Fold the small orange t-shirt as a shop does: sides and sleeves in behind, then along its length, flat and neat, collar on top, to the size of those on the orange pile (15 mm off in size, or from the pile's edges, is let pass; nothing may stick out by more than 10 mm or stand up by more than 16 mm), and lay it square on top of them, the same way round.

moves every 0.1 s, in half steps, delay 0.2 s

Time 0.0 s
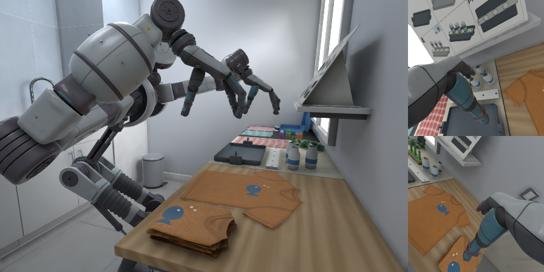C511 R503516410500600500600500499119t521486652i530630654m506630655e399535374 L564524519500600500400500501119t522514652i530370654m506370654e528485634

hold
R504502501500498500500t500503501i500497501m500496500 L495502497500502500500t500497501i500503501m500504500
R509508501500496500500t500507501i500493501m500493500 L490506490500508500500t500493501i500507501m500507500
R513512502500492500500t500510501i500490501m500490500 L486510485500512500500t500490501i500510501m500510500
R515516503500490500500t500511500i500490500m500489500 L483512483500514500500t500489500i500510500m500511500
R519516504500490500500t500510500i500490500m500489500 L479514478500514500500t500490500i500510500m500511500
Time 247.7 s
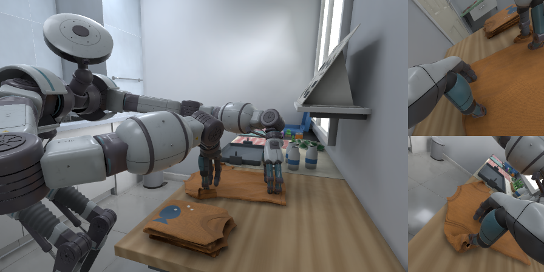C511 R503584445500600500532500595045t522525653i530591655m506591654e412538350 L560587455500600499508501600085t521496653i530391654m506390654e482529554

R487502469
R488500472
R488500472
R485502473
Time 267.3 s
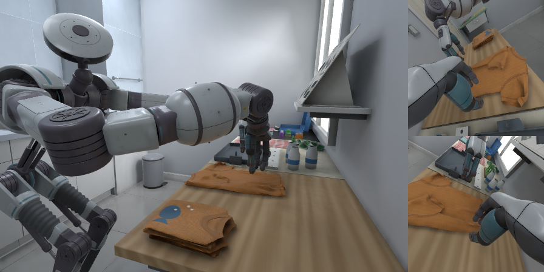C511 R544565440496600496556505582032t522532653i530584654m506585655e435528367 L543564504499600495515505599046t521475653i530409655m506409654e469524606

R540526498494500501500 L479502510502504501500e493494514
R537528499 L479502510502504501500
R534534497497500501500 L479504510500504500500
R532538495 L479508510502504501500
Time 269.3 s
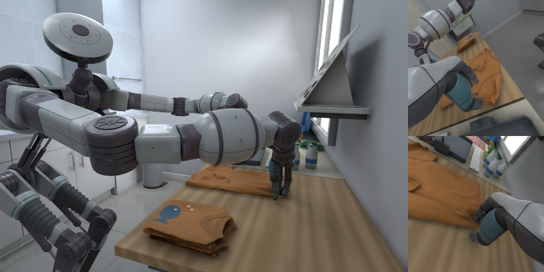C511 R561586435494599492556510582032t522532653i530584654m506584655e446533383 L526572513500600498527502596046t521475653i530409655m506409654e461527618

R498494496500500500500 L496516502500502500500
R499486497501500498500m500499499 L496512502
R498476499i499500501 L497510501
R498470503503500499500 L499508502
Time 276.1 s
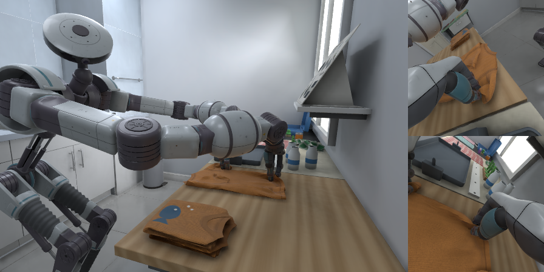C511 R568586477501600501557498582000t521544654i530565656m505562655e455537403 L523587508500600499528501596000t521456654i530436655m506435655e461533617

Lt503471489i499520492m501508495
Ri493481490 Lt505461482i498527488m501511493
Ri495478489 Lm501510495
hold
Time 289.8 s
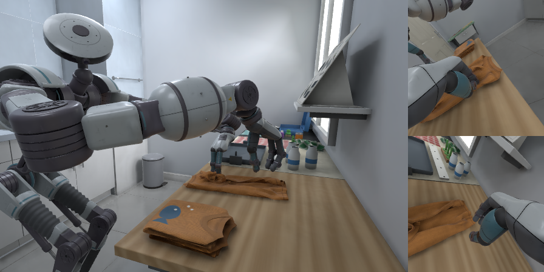C511 R546561432500600500592500540032t521532653i530584654m506585654e428523359 L513586486496599486528514595000t524421640i530404659m506407660e464539610

Lm500481500
Li501492499m500481499
Li501492499m500482498
Li501492499m500483497
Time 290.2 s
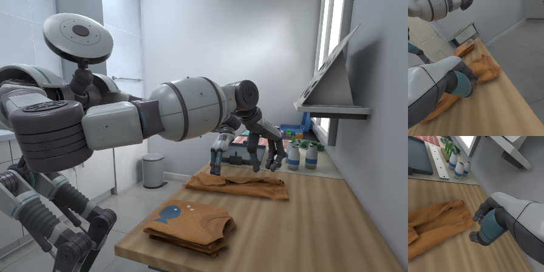C511 R546561432500600500592500540032t521532653i530584654m506585654e428523359 L513586486496599487528514595009t526418638i530393659m506385661e464539610

Li500490498m500485496
Li500490498m500486496
Li500491498m500487495
Li501490497m500487494
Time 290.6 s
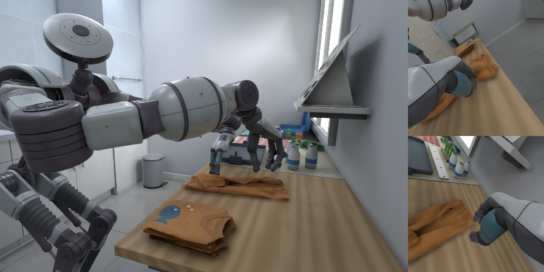C511 R546561432500600500592500540032t521532653i530584654m506585654e428523359 L513587486496599487528514595024t526418638i530382657m506364657e464539610

Li501489496m500490495
hold
Li500492497
Li500492497
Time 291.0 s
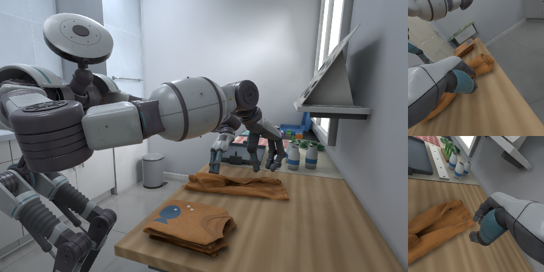C511 R546561432500600500592500540032t521532653i530584654m506585654e428523359 L513586486496599487528514595037t526418638i531371654m506350651e464539610

Li500492497
Li501491496
Li501491496
Li501491496
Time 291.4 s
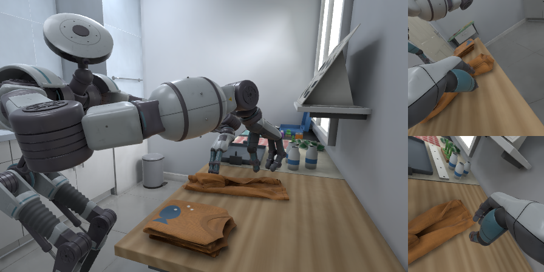C511 R546561432500600500592500540032t521532653i530584654m506585654e428523359 L513586486496599487528514595042t526418638i531363651m506349651e464539610

Li500494497
hold
hold
hold
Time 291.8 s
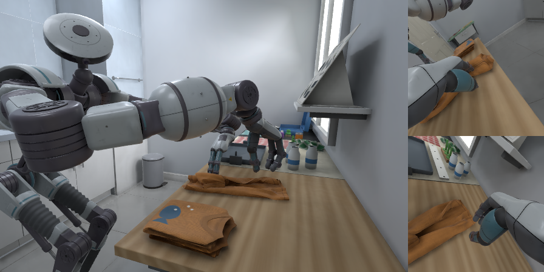C511 R546561432500600500592500540032t521532653i530584654m506585654e428523359 L513586486496599487528514595047t526418638i532353646m506349651e464539610

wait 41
R471500507500508500500t500496500i500505500m499504500
R443502516500516500500t500492500i500508500m499508500
R429504519500518500500t500489500i500511500m500510500e464492468
R431504518500518500500t500488500i500511500m500511500e468494473
R437506517500518500500t500488500i500511500m500511500e471500478
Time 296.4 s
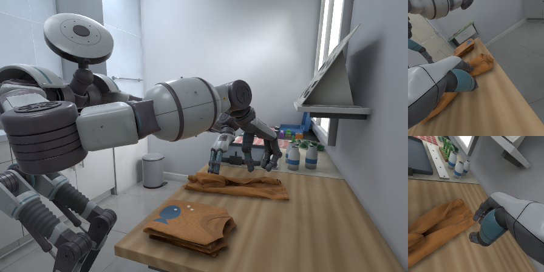C511 R541561433500600500594500535039t521529653i530588654m506588654e425524356 L513587486496599487528514595047t526418638i532352645m506349651e464539610

R441510518501518503500t500488500i500511500m500511500e479506485
R445512516501516503500t500489500i500511500m500511500e482504488
R448510515500516500500t500489500i500511500m500511500e485502490
R450512516500518500500t500492500m500508500e488504492
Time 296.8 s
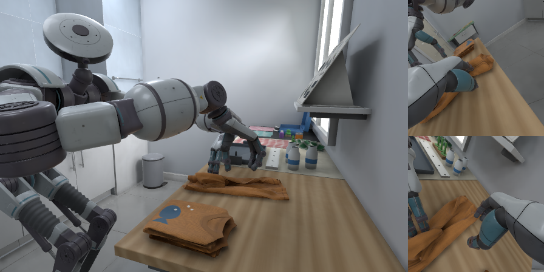C511 R527563437501600500598499522067t521514653i530602654m506602654e418523351 L513586486496599487528514595047t526418638i532352645m506349651e464539610

R453512516499518502500e493502495
R458514515499518502500e495504497
R464514514500516500500e497504498
R468516514502514501500
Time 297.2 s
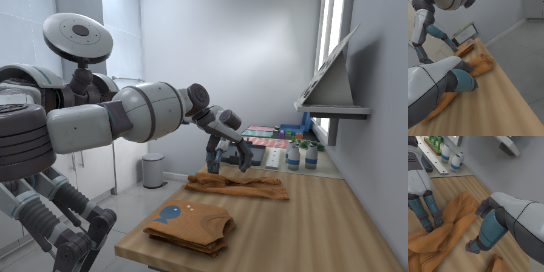C511 R516565440501600500600499509089t521503653i530613654m506613654e415524349 L513586486496599487528514595047t526418638i532352645m506349651e464539610

R470518516501512503500
R470520516499510502500
R471524517498508499500
R473528515500508500500
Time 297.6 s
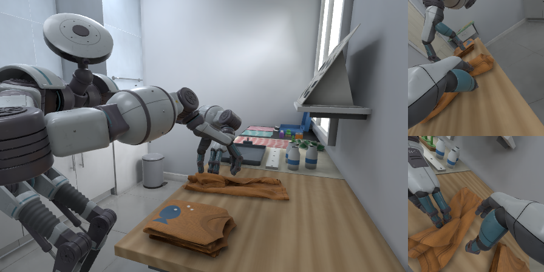C511 R509568443501600501600499497090t521503653i530613654m506613654e415526349 L513586486496599487528514595047t526418638i532352645m506349651e464539610

R475530515500508500500
R479530512499508502500
R483528510499508502500
R490528508500508500500 L500500500501500498500
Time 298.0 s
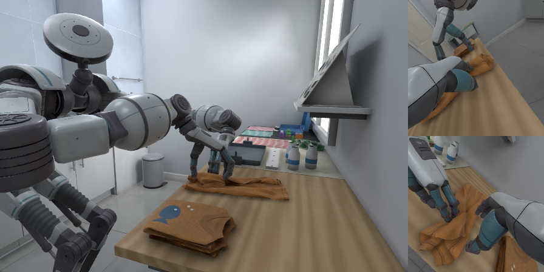C511 R503574446502600500600498491090t521503653i530613654m506613654e415529350 L513586486496599487528514595047t526418638i532352645m506349651e464539610

R494526505500506500500e502508504 L500500500504500498500
R496524502e502504504 L498500499508500498500
R500522500 L499498497509500497500
R500524500 L499500497512500496500
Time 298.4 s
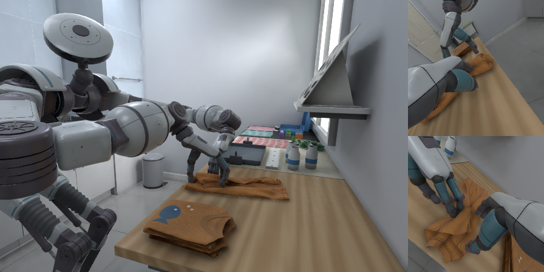C511 R501580448501600500599499486090t521503653i530613654m506613654e416532351 L513587486497599488528512595047t526418638i532352645m506349651e464538610

R500518500 L501498498512500496500
R500516500 L500500500511500498500
R500514500 L499500502509500497500
R500512500 L500500500511500495500
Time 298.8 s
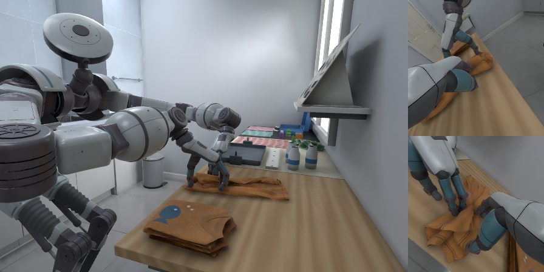C511 R500584448501600500599499485090t521503653i530613654m506613654e415534351 L513586486499600496528504596047t526418638i532352645m506348651e466535607

R500508500 L500500500509500497500
R500506500 L500502500508500498500
hold
Rt501500500
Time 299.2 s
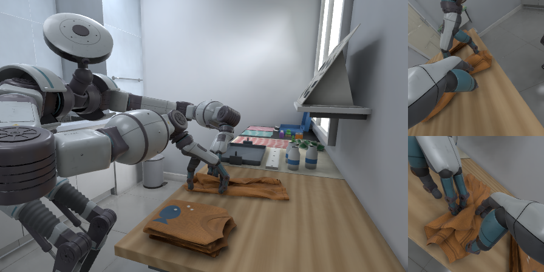C511 R500586448501600500599499485090t521503653i530613654m506613654e415535351 L513586487501600503528496596047t526418638i532352645m506348650e468533606

hold
hold
L502502501
Ri500501500 L504502505
L503502509
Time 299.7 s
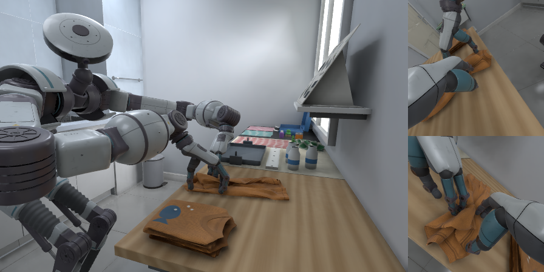C511 R500586448501600500599499486090t521503653i530613654m506613654e415535351 L513586487502600505528495596048t526418638i532352645m506347650e468532605

L504502512e498492506
Rm500500501 L504502512
L505502513
Rt502500501i500500501 L506502516
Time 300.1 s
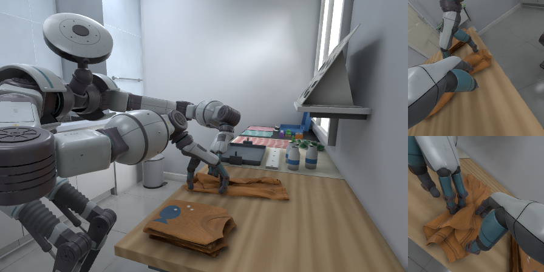C511 R500586448501600500599499486090t521503653i530613654m506613654e415535351 L514586488502600505528495596048t526418638i532352645m506347650e467532606

L508502517
L508502517
Rt501500500i500502500 L508502517
Rt500506500i500498500m500498499 L506502516
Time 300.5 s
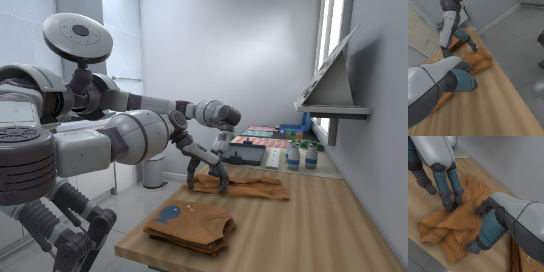C511 R500586448501600500599499486090t521503654i530613655m506613655e415535351 L515586492502600505528495596048t526418638i532352645m506347650e467532608

Rt500514500i500492500m500495499 L506502516
Rt501520500i500488500m500493499 L506502516
Rt501515500m500494500 L506502516
Rt500507499m500494500 L505502513
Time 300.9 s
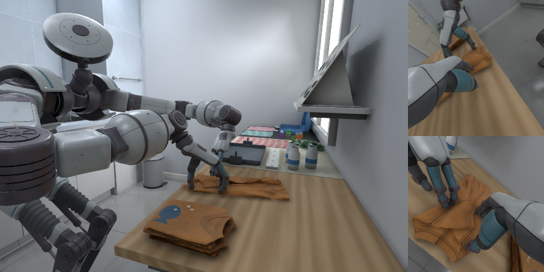C511 R500586448501600500599499486084t521507654i530612655m506612654e415535351 L516586495502600505528495596048t526418638i532352645m506347650e465532610

Rt500502499i500495499m500494500 L504502512
Rt500500499m500494500 L503502509
Ri500496499m500495500 L503502507
Rm500496500
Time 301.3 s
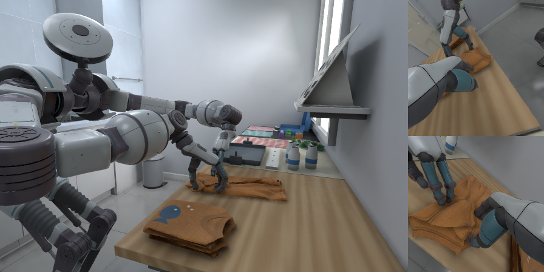C511 R501586448502600500599498485063t522520653i530603655m506604654e415535351 L517586498502600505528495596048t526418638i532352645m506347650e464532612

Ri500498500m500497500 L502502501500500500500
hold
Rt500499500 L500502500
hold
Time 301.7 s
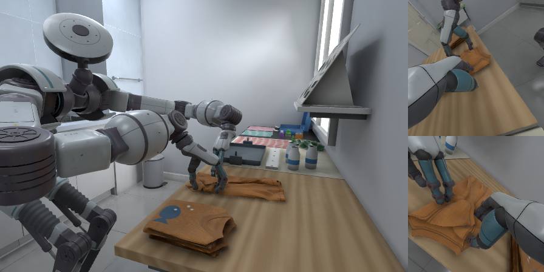C511 R501586448502600500599498485059t522520653i530600654m506599654e415535351 L517586499502600505528495596048t526418638i532352645m506347650e464532612

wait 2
Rt499495501i500503501m500503501
Rt499488501i500510501m500511501
Rt500483500i500514500m500515500
Rt500485500i500513500m500514500
Rt500488499i500510499m500511499
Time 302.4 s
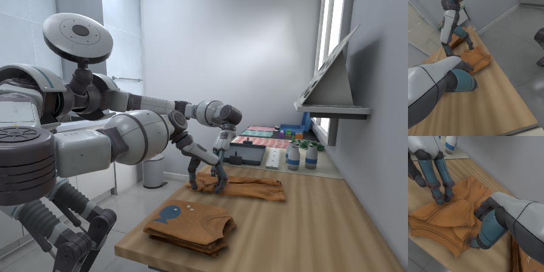C511 R500586448502600500599498485066t521515653i529603655m506601655e415535351 L517586499502600504528495596048t526418638i532352645m506347650e464532612

Rt500492499m500507499
Ri501504499
Rt501496500i501502499m500502500
Ri501501499
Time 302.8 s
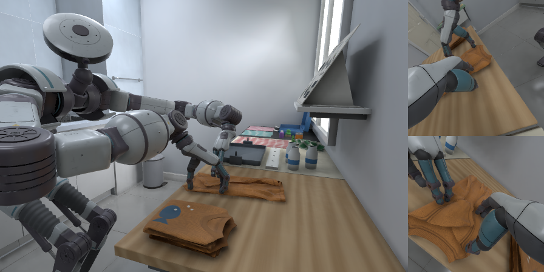C511 R500586448501600500599499485096t521500653i530617655m506617654e415535351 L517586499502600504528495596048t526418638i532352645m506347650e464532612

Rt501498500i500499500m500500501
Rt500504501i500497501m500499501
Rt500509501i499494502m500497501
Rt500513501i499491501m500495500
Rt500515501i500491501m500495500
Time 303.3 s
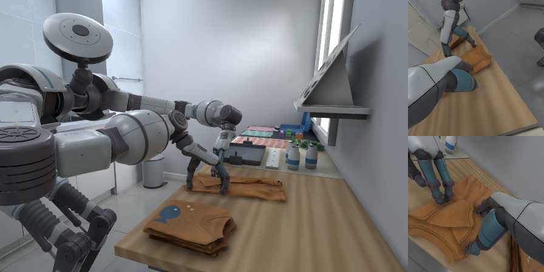C511 R500586448501600500599499485097t521500653i530616654m506618655e415535351 L517586499502600504528495596048t526418638i532352645m506347650e464532612

Ri500493500
Rt501507500m500497500
Rt501502500 L502500501
R501496498t500499500m500498500 L502492501e503488499
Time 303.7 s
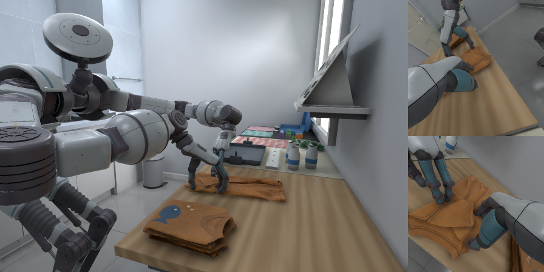C511 R500586448501600500599499485077t521512654i530607655m506613655e415535351 L517586499502600504528495596048t526418638i532352645m506347650e464532612

R498486499m500498500 L502484501
R498478499t500498499i500500499 L502476501
R500474500t500498499i500501500 L502474501
R502470497t500494499i500505500m500501500 L503474502500496500500
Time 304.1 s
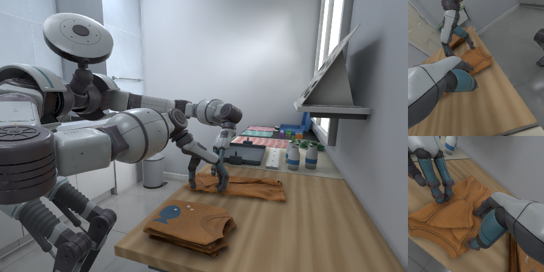C511 R500584448501600500599499486076t521512654i530606655m506610655e415535351 L517584499502600505528495596047t526418638i532352645m506348650e464530613

R502470494500498500500t500491500i500508500m500504500e499480494 L503474502499494502500
R502470489500496500500t500491500i500507500m500505500e494476491 L508472503497490501500
R504478491 L508480503497492501500
Rt500498500
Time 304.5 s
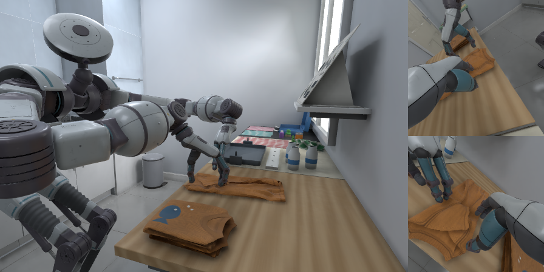C511 R501578447501600500599499487087t521505653i530612655m506612655e415532350 L518579500501600504526496597047t526418638i532352645m506348650e464529613

hold
hold
hold
R504494498t500501500m500498500 L506494499500496500500t496530515i498520509m500524504
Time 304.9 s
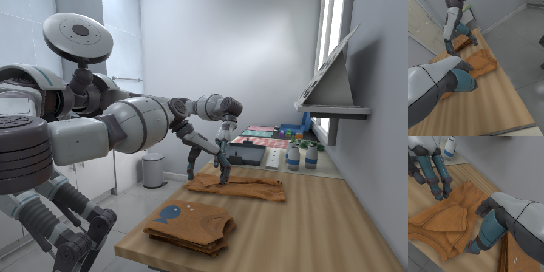C511 R501576446501600500599499487093t521501653i530615655m506615655e414530350 L519577500501600503523497597047t526418638i532352645m506348650e464528614

R509490494500498500500t500505500i500496500m500495500 L512490496500490500500i498522509m500527504
R514486490t500508500i500493500m500491500 L516486494498488499500
R518484488500496500500t500510500i500490500m500489500 L519486494498486499500i499508502
R521480488500496500500t500511500i500490500m500489500 L523482494498482499500i500506500m500505500
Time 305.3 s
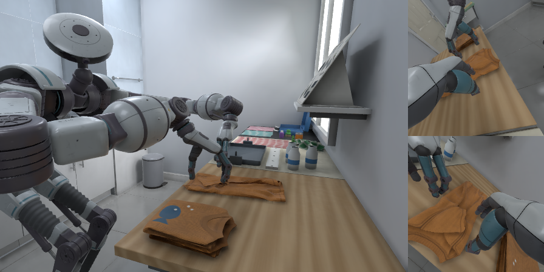C511 R502575445501600500599499488088t521504653i530613655m506611655e414529350 L521575499501600503518497598051t522443652i530371654m506371654e464527614

R522478486500496500500t500510500i500490500m500489500 L525480493499480502500i500505500m500505500
R525478485502496501500t500509500i500490500m500489500 L528480490497478501500i500505500m500505500
R529480483502496501500t500509500i500489500m500489500 L532482488498476499500i500505500m500505500
R531484483500494500500t500509500i500494500m500495500 L533482487498474499500i500505500m500505500
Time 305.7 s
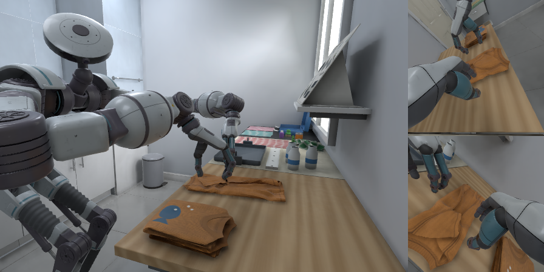C511 R507571443501600500600499491062t521516653i530600655m506597655e414527349 L525571498500600502505498600048t522447653i530380655m506378654e465526613

R533486484500494500500t500508500i500494500m500496500e504486501 L535484485498474499500i500505500m500505500e506484492
R536490483500494500500t500503500i500496500 L536488483498472499500i500505500m500505500e506484492
R539494483503494499500t500499500i500497500m500499500 L537492484497472501500i500505500m500505500e507486490
R540502481t500504499i500495499m500498499 L540498484497472501500i500505500m500505500
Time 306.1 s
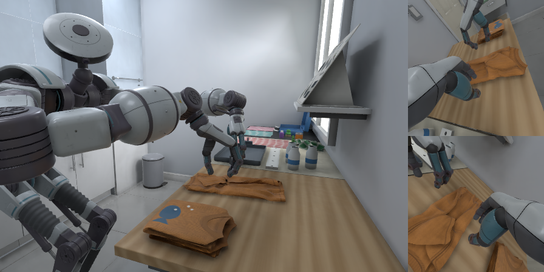C511 R513567439500600500600500495043t521526654i530591655m506589655e415525349 L533568495500600501486499599042t522448653i530386655m506384654e466523611

R542502481503496499500t500502500i500499500m499500500 L541500482497472501500i500505500m500505500
R543500483503494499500 L541500480497470501500i500505500m500505500
R545500485503494499500i500502500m500501500 L542502478499470502500i500505500m500505500
R543500486503494499500 L542502478499472502500i500505500m500505500
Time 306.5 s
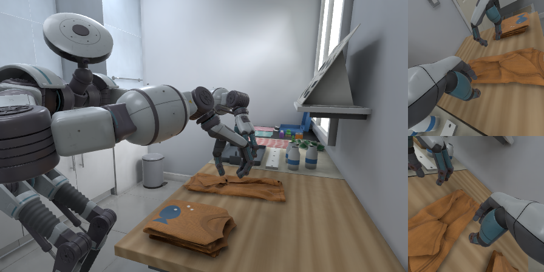C511 R522567435499600502600501499039t521528653i530587655m506588654e416525350 L541567491498600499465500594036t522448653i530392655m506390654e468521608

R543500486504494498500 L541504480499474502500i500505500m500505500
R542500485e512496508 L538504480498474499500i500505500m500505500e513490475
R542500485501496498500 L538504477498474499500i500505500m500505500e513488475
R541498487501496498500 L535504478499476502500i500505500m499505500
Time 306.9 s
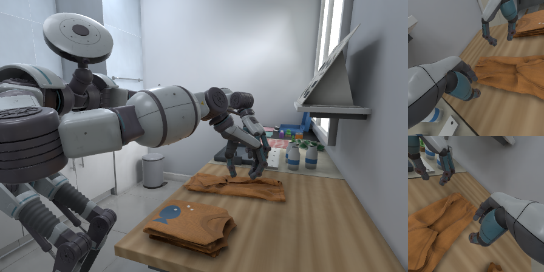C511 R532567433499600504600501503040t521528654i530588655m506589654e419526352 L550568487496600498447500585030t522448653i530398655m506397654e471520602

R538502490503496499500 L534508479499476502500i500505500m499505500
R537500492503496499500 L531508480500478500500i500505500m500505500
R535500492503496499500 L527506482498482499500i500505500m500505500
R529500493501496498500 L524506483498484499500i500505500m500505500
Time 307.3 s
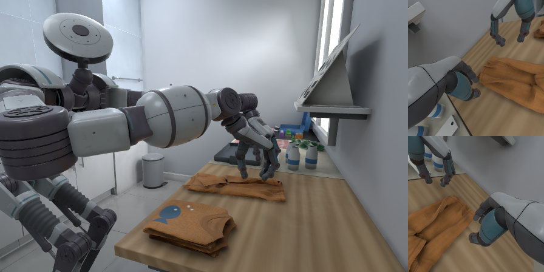C511 R540567430499600505600501506040t521528654i530588655m506589654e422526355 L557569482496600496432500574024t522448653i530404655m505403654e474519596

R526500494501498498500 L522506486500484500500i500505500m500505500
R522500496501498498500 L518506488500488500500i500505500m500505500
R518500495 L514506490500490500500i500505500m500505500
R511500498 L508504496i500505500m500505500
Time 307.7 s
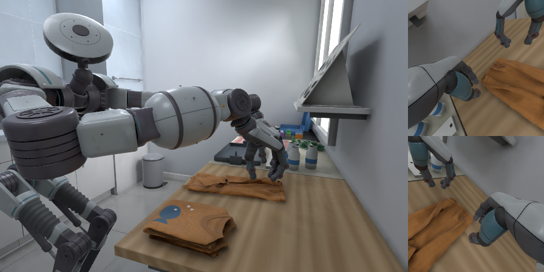C511 R546567429499600507600500509040t521528654i530588655m506589654e425526358 L562570478496600495424500565018t522448653i529411655m506409654e476519591

Li500505500m500505500
L500500500i500505500m500505500
Li500505500m500505500
R498500499 Li500505500m500505500
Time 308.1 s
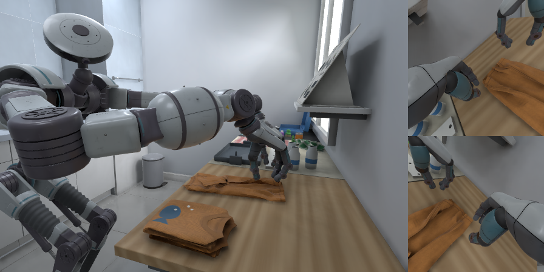C511 R548567428499600507600500509040t521528654i530588655m506589654e427526359 L564571477496600495422500562011t522448653i529417655m506415654e477519588

Li500505500m500505500
Li500505500m500505500
Li500505500m500505500
L502504501i500505500m500505500
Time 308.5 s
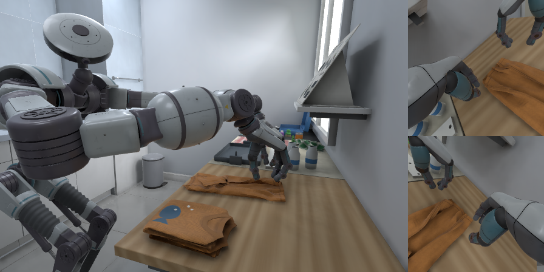C511 R548567428500600507600500509040t521528654i530588655m506589654e426526359 L564571477496600495422500563005t522448653i529423655m506421654e477519588

R499500497 L504518501i500505500m500505500e501500498
R498500492e496492495 L508534498i500506500m500505500
R496500488 L510536500i500506500m500505500
R496498485 L507532500i500506500m500505500
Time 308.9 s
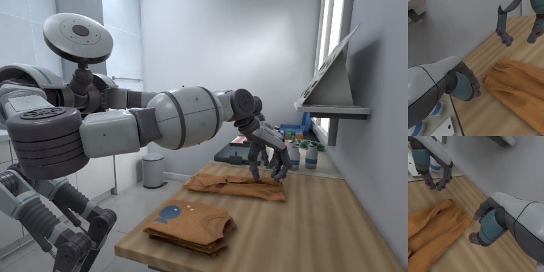C511 R548567428500600507600500509040t521528654i530588655m506589654e426527359 L565574477496600495422500563000t522448653i529429655m506427655e477519588

R494502484 L503528499m500505500
R495500482 L501522498t500496498i500504498m500501499
R495500482 L500514493i500504498m500500499
R494500484 L499512484t500496499
